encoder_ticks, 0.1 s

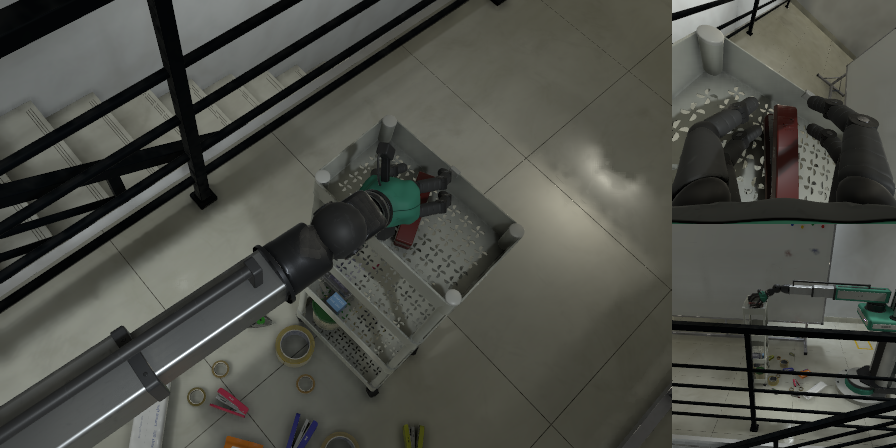R joints 4 146 156 12 -32 42, 1039 -37 812, 85 5 -53, 35 -80 48, 54, tips 19 -36 147, 18 34 147, -18 36 146, -18 -36 146. Torso joints 611. Camera 569 -235 1631, 35 25 -90, 74 -66 10
2090,146,156,2180,1679,2522,54,19,-36,147,18,34,147,-18,36,146,-18,-36,146,611

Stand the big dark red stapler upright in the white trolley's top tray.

2090,146,156,2180,1679,2523,60,19,-39,147,18,39,147,-18,39,146,-18,-39,146,611
